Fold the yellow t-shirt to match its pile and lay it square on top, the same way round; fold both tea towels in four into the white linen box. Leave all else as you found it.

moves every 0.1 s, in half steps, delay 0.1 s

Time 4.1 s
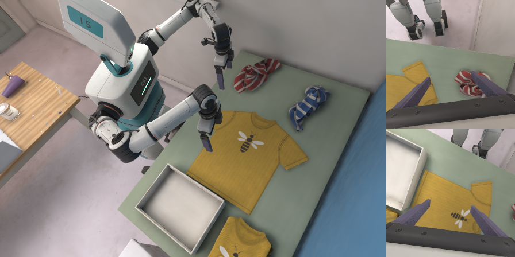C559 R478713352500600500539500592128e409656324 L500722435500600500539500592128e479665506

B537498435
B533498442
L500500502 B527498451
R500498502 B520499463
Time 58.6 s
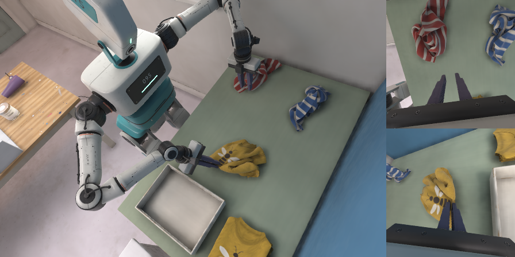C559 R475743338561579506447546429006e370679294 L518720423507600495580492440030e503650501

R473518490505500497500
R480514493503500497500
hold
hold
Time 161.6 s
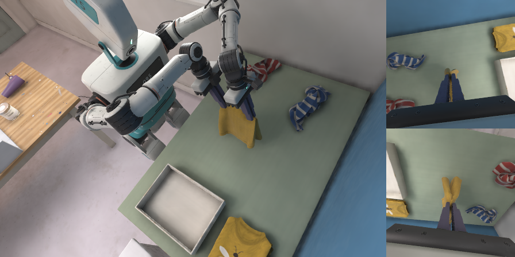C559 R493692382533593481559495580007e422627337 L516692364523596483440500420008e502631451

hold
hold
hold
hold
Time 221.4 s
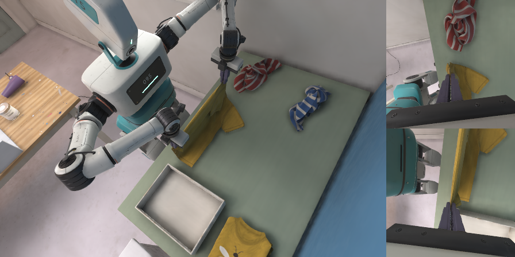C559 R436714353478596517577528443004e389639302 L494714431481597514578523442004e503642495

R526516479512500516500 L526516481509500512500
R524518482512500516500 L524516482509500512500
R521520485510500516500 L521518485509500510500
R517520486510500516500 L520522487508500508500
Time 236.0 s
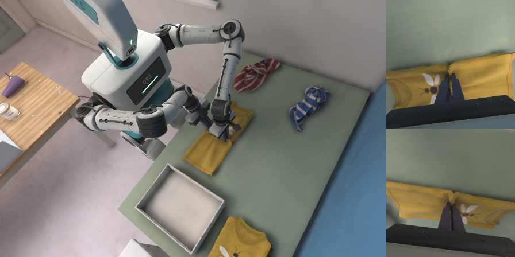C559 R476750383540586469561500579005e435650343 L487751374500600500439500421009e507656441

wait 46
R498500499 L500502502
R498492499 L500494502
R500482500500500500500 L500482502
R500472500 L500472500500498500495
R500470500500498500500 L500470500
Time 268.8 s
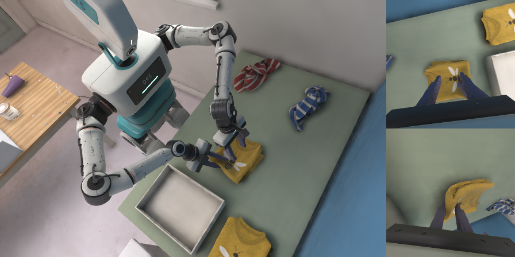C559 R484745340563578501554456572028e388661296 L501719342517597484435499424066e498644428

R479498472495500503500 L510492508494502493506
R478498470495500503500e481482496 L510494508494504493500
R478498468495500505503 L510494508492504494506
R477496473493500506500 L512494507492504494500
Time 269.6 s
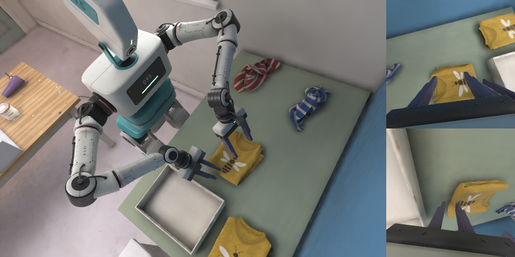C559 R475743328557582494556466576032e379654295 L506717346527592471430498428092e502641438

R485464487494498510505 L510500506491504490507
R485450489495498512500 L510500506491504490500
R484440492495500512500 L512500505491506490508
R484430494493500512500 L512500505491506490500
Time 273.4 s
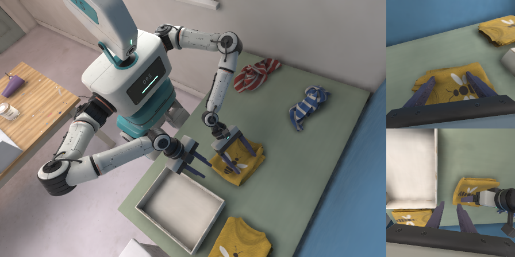C559 R468717324544589488559482579040e374636299 L509748338549570448427500432099e503661431

L521504485
L521504485
L520504487
L514504488
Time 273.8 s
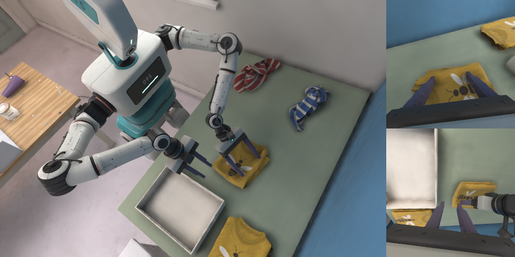C559 R468717324544589488559482579040e374636299 L513748335549570448427500431099e503662430

L509504494
hold
L502504500
hold
L502502500500500500497
R500500500 L502494500
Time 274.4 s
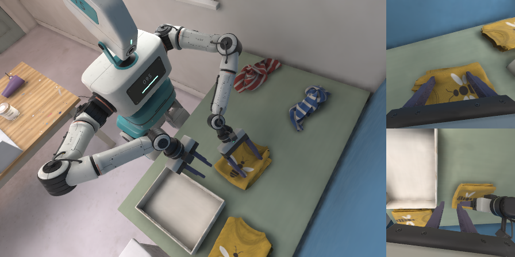C559 R468717324544589488559482579040e374636299 L514748334549570448427500432099e503662430

R499502502499500502500 L502482500500500500495
R498502507 L504468499
R498502511 L504458499500500500490
R499504515500498502500 L506464499500500500496
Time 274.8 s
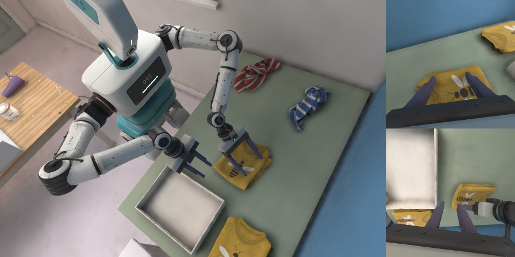C559 R467718325543589487559483579040e375636299 L515741334549570448427500432089e503658432

R500508516499498504500 L508478498502498501492
R503510522499500506500 L514490497506496507500
R505512530501500506500 L520496497512494514482
R507518537500498508500 L531500499514494515500
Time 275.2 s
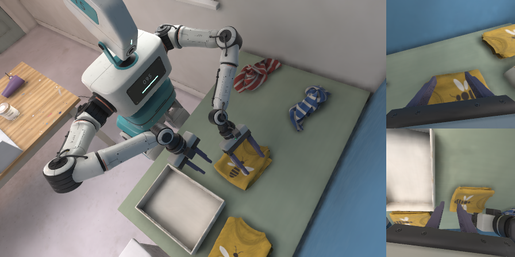C559 R468720330539591487559486579040e381635301 L518739334546575453429499429072e503655431

R511522545500498508500 L536500497514494515491
R517524552500500508500 L543502498516492517500
R519528555502500508500e567496529 L545502497516492517491
R520530559501500506500 L545502497514494515500
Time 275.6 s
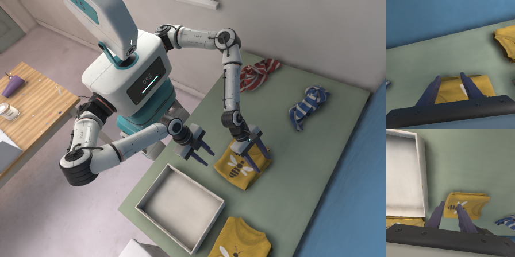C559 R471725342533594488559489580040e394634306 L527739333538586465433499425054e501656428

R522530558499500506500 L541504498514494515491
R523528554500498508500 L534504498514492515500
R525528552502498508500 L526504496513494513500
R529530551501498506500 L518506498509496510500
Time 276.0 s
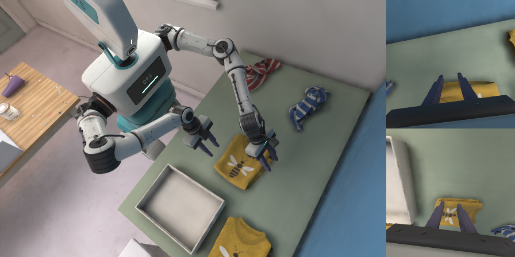C559 R476732354527595488560493580040e409636314 L535740333529593476437500422045e496662420

R531530552499500506500 L512510497505496505497
R534530556500500508500 L512512497502496501500
R535530553500500508500 L508516498503498503500
R532532548499500506500 L508518498503498503500
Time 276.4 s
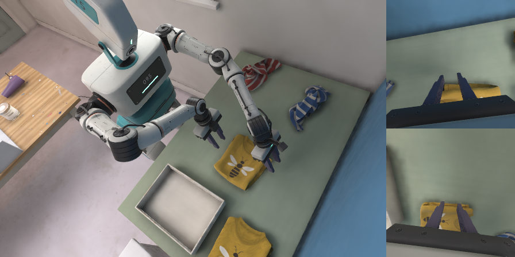C559 R483739366521597487560497580040e422642325 L537742333525595480439499421042e492667415

R526532539501498506500 L506520499503498503500
R516530525501498506500e525520529 L504520499502498501500
R509528512 L502520500502498501500
R505530505500500500500 L500520500
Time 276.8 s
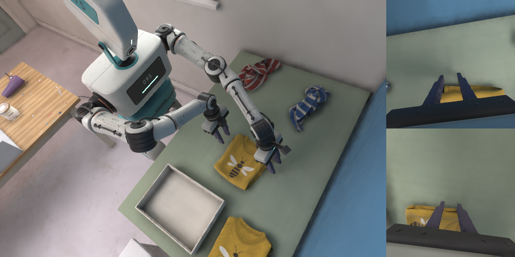C559 R487746372517598488559500580040e428647332 L538747332523596482440500420042e487672410

R504530501500500500500 L498520500
R504524499 L498518500
R503516497 L498514500
R503508497 L496506501
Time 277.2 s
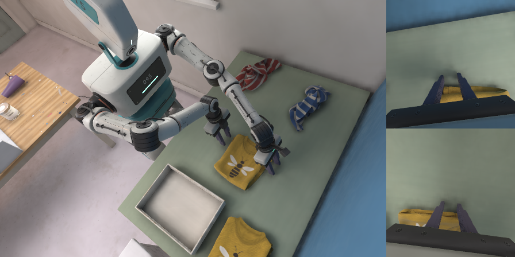C559 R488751372517598488560500580040e430651332 L537751333523596482440500420042e486674409

R505502497 L495502503
R507500496 L496500507
R507500496 L492500508
R507500494 L488498509e522480523
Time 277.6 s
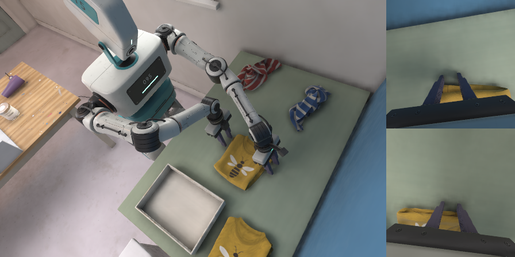C559 R490751371517598488559500580040e430652332 L536751334524596482440500420042e490672413

R509500494 L484498512e522476523
R510500491 L483500514
R510500491 L481502515
R508500492 L482502512500500500497
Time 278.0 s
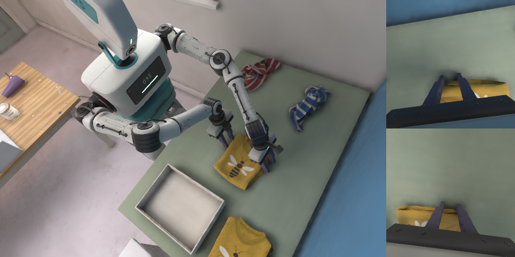C559 R492751369517598488559500580040e430652332 L532751337524596482440500420042e495668418

R507498494 L488498509
hold
R502500500 L498500500500500502496
L498502500
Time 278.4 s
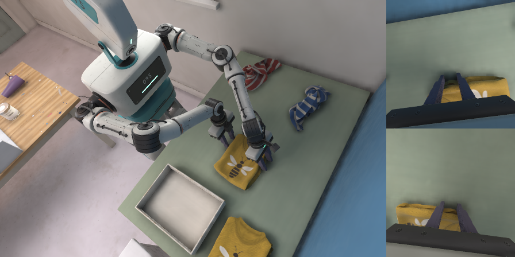C559 R493751369517598488559500580040e430652332 L531751338524596482440500420038e496667420

hold
hold
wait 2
R499500502 L503500497500500500503
R495500503 L509498494
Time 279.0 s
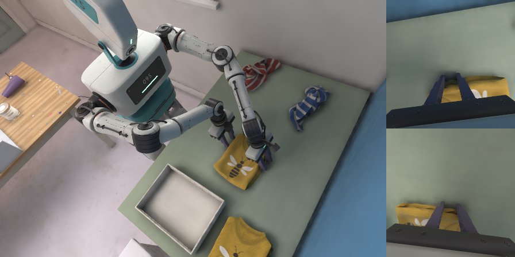C559 R493751369517598488560500580040e430652332 L531751338523596482440500420038e496667420

R491498506 L510496491
R491494506 L512494491
R491488506500504500500 L511490493
R488480503502508500500 L505482495
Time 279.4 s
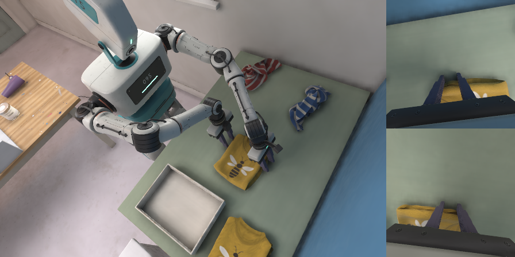C559 R491750370517598487560500580040e430651332 L533750336523596482440500420041e494668417

R485462497504512499500 L503460495
R483446490503516497500 L502444493500500498504
R480440486501518498500 L501444496
R479442480502520500500 L497452497500500500504
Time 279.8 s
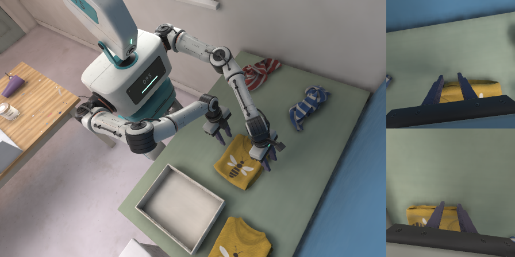C559 R488741369518598488568497574040e426644329 L533741335524595482440500420045e494663417

R479452474503524497500 L497468497
R478462470505530495500 L495482497499502496504
R477468462507534494500 L493490498497504495500e509482512
R473470455507534494500e458474469 L492490500497504497504e507480513
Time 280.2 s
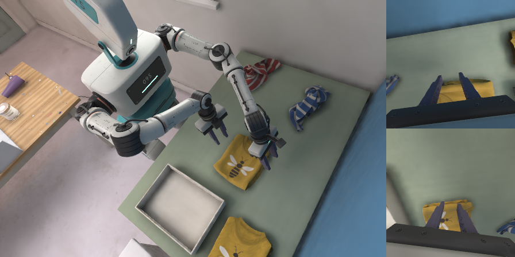C559 R483730363518597487581492558040e418638322 L532734334525595481439500420053e495659419

R469472450505532495500 L489490498497502497500
R468472446505534495500 L487490499497502497504
R469474442505534495500 L487492499497502497500
R469476442505532495500 L488494501497502497504
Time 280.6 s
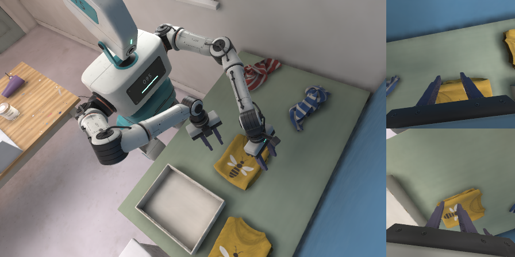C559 R476724351520597487593486534040e406633314 L530732334528594478438500422061e497656421

R469480442505534495500 L486496501497504497500
R472480443505534495500 L486496501497504497503
R473484447505532495500e452490481 L486498501497502497500
R478486450505534495500 L488498501497502497504
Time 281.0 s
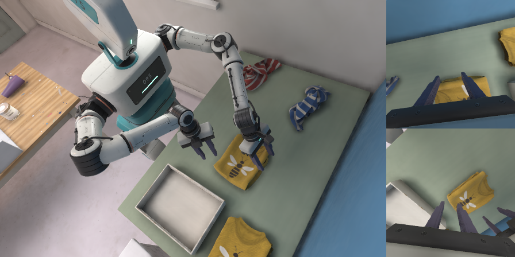C559 R470719338521597486598480509040e395631308 L527731334530592475436500423068e498654424

R481486455505534495500 L490498500495504497500
R486488458506534492500 L490498500495502497503
R489490462506534492500 L490500500495502495500
R489492464506534490500 L490502500495502495504
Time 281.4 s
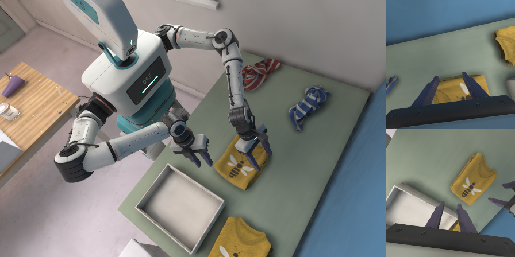C559 R466717328522596485595475482040e386631304 L525731334532590472435499424075e499652427

R491492463506534490500 L492502502494502493500
R492492467506530492500 L492500502496502493500
R497494478503518495500 L494500499497502497500
R501498494500506498500
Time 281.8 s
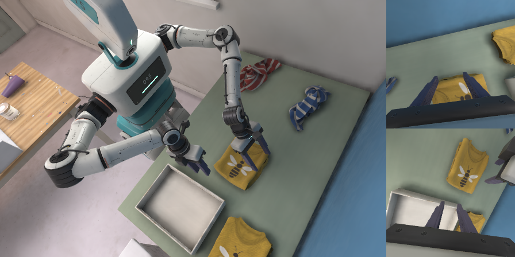C559 R464715321525596484586471459040e381632302 L523731334536588468433500425079e500651428

R500500500
hold
R500500498500502500500 L498500500500500500503
R499498486503514495500 L496500501498502499500
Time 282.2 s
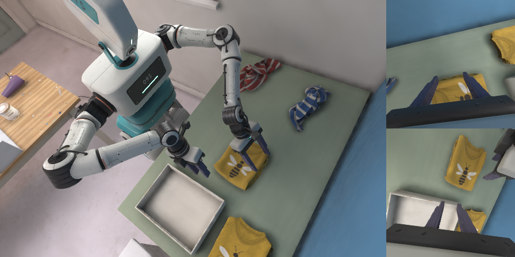C559 R464715321525595483586470458040e381632302 L523731334536587467433500426079e500651428

R497494470506528492500e481498496 L494500501497502495506
R495492464508534490500 L490502500494502493500
R498494466508534490500 L490502500494502493510
R501496469506534490500 L492502502495502495500e499488504
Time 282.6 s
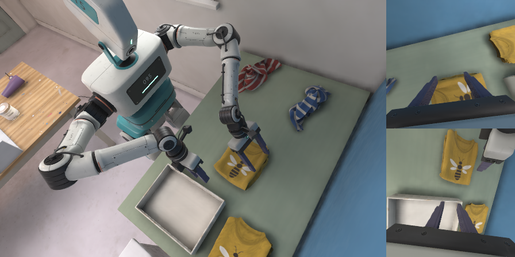C559 R463713314527595482573468440040e376632301 L521731334539585464432500427089e501650430

R503496470506534490500 L492502502495502495503
R503494470506534490500 L492502500494502493500
R503496470506534490500 L492502502494502493503
R506498474506534490500 L492502502495502495500
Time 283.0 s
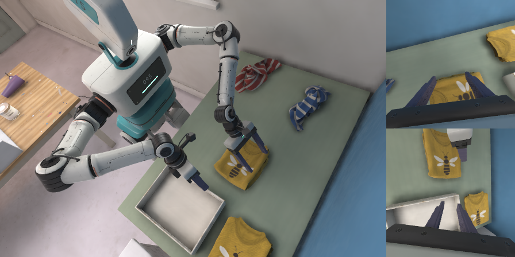C559 R464712308529593479552467421040e374633300 L519732335542581460431500428095e501648431

R509500477508534490500 L494502501495502495500
R509500479507532488500e500498500 L494502499495502495500
R510500481509532487500e496498499 L494502499497502497500
R510500481509532487500 L494504501497502497500
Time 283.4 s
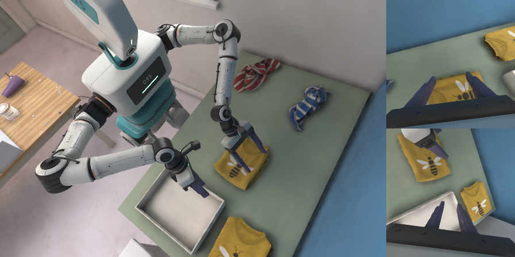C559 R466712303531592477527468409040e374633300 L518732335544578456430500429095e501648431

R510502481509532487500 L494506501497502497503
R510500481509532487500 L494504501
R512500481509532487500 L494504501498502499500
R512502483509532486500 L494504499495502497500
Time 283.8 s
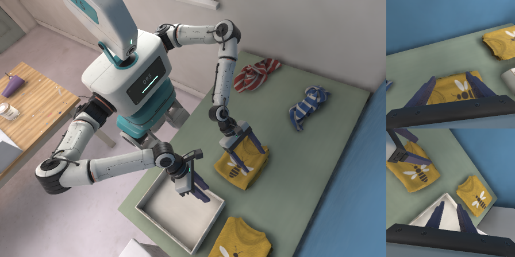C559 R468712298534591476500475403040e374635300 L516733335545576454429500430095e502648432

R512502483509532486500 L496504501
R512504483509532487500 L496504501497500497500
R514504482511532487500e506500501 L496506501497502497500
R515502484511532487500 L496506501497502497500
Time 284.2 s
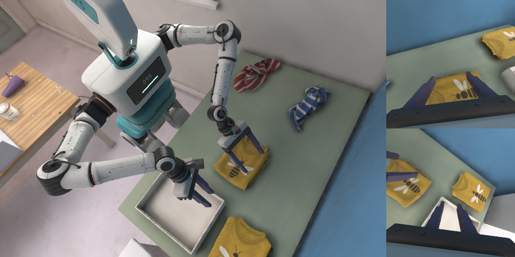C559 R471713295537589474474483405040e374636299 L515734335547574451428500430098e502649432

R515502484509532487500 L498504500497500497500
R515506484509532486500 L496506501497500497503
R515506486509530487500 L496506501497502497500
R514504488508524490500 L498504500498502499500
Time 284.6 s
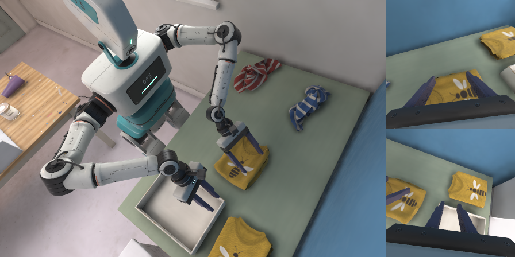C559 R474714291539588472450495414040e376637299 L514735335548571449428500431098e502651432

R511502493504518493500 L500504500
R505502497
R501500498500502498500
hold
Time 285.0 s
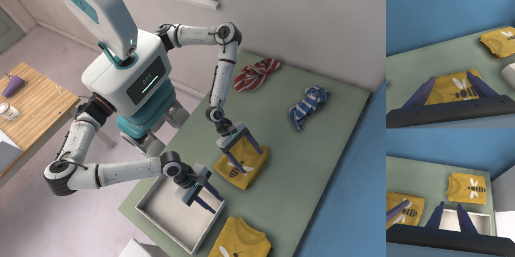C559 R476715290540587470440500420040e377637299 L514736335548571449427500431101e502651432

R498500500500500500500
hold
hold
L498506500
L496514501
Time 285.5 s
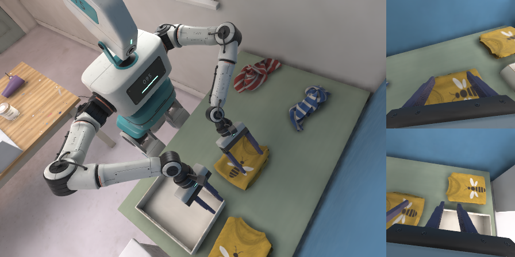C559 R476715290540587470440500420040e377637299 L514736335548571448427500431101e502651432

L496524501
L494528501
L494530501
L494530501
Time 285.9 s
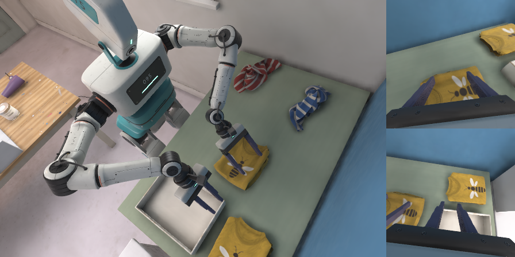C559 R476715290540587470440500420040e377637299 L513741336548571449427500431101e502655431

L496524501
L496520501
L500516500
L500516500500500500497
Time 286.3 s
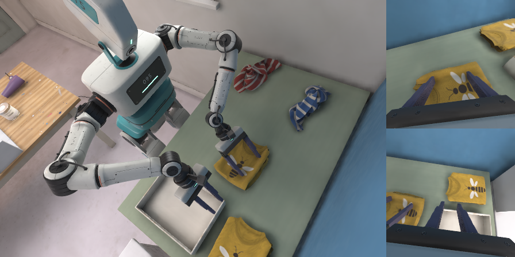C559 R476715290540587470440500420040e377637299 L512746336548571448427500431101e502659430

L500510500
L502506500
L511506493500500500496
L521504487
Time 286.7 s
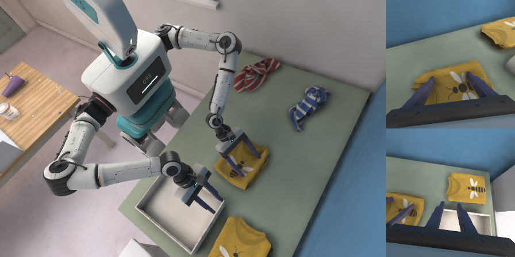C559 R476715290540587470440500420040e377637299 L513748335548570448427500431097e502660429

L526504481500498500503
L530504478
L530504478
L530504480
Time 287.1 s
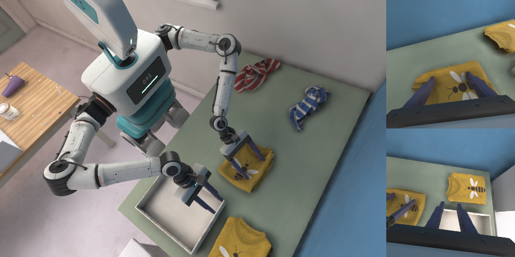C559 R476715290540587470440500420040e377637299 L519748331549570448428500431100e501661428

L532504478500498500500
L532504478
L530504478
L530504478500498500500
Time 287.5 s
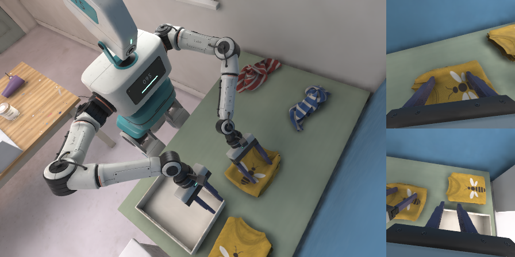C559 R476715290540587470440500420040e377637299 L525748327550570449428500430100e500663425

L530504478
L530504478
L532504478502498500500
L532504478e484510477
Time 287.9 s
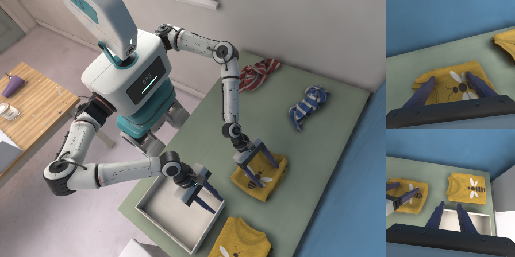C559 R476715290540587470440500420040e377637299 L532748322550570449429500429100e497665422

L530504478
L530504478500498500500
L530504478
L530504478
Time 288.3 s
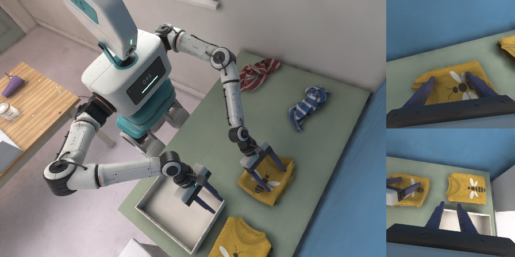C559 R476715290540587470440500420040e377637299 L538748317551570450430500428100e494669417

L532504478
L530504478500498500500
L524504482
L516504488
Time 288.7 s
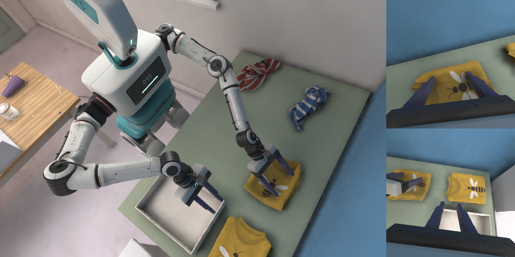C559 R476715290540587470440500420040e377637299 L544748313551571451431500428100e489675413

L509504494
hold
hold
L500496500
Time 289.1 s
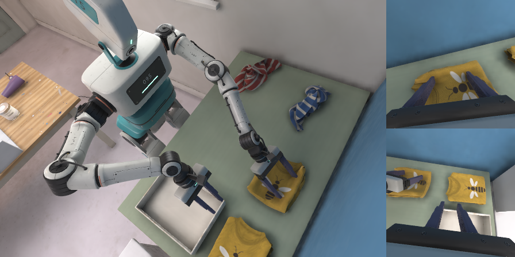C559 R476715290540587470440500420040e377637299 L546748311551570451431500428100e488676412

L499484502
L497472505
L496462507
R500500500 L494458508
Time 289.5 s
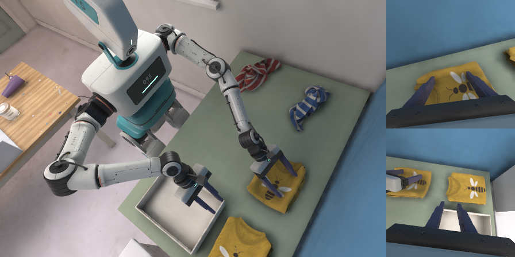C559 R476715290540587470440500420040e377638299 L545743312551570451431500428100e491671414

R502500500500500500503 L493460512500500502493e518458516
R508502500502500500500 L495462520503504503500e520454524
R519504502503500497505 L499464531505508505485
R534508504503500497500 L503464545506508507500
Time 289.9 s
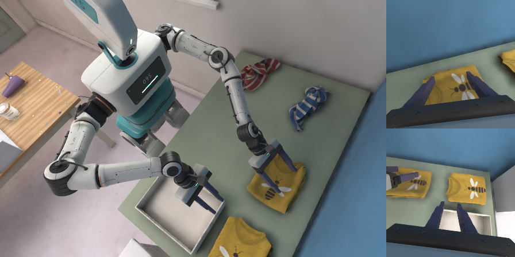C559 R477715290540587471440501420040e379638299 L544735316549572451429500429096e496661420

R545508508503500497507 L507462556506508507492
R554512510503500497500e550502513 L512464565505510505500
R560514508503500497500 L513468569507510504493
R560516508503500497500 L513472569508510506500
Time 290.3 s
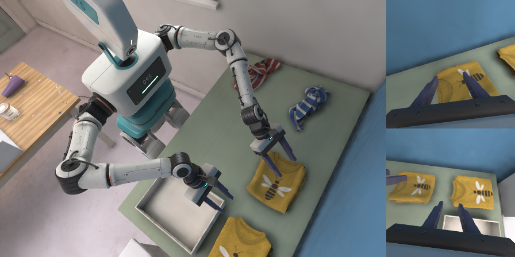C559 R488717291542587473440504420048e389640302 L546726329543575451425500434070e504653435

R558516509503500495500 L512474565506510507493
R556518511503500495500 L511474561505508505500
R559520513503500497503 L508478560505506503494
R561526514503500497500 L508478558503506503500e510480557
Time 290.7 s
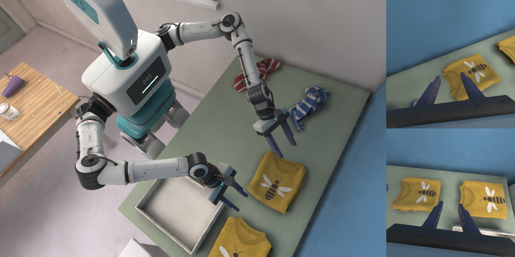C559 R501721294544587476440508420048e401644305 L548720343538579451421500439057e508649449

R561532516 L510480559503504503494
R559534515503500495500 L509482555505504503500
R555538514503500495500 L510484549505506503494
R546538510503500495500 L509488539503506503500
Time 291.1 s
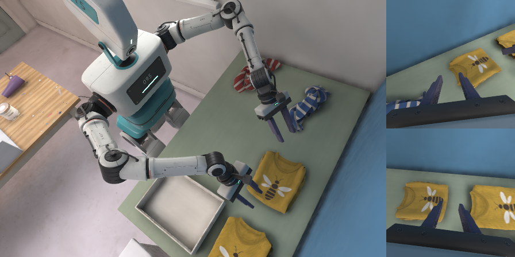C559 R514729297545587478440511420051e412653311 L550716356534581452418500442045e510646461

R537538510 L509492531502506501500
R526542506501500498500 L510498522
R519544502 L510500514
R514542499 L506502509
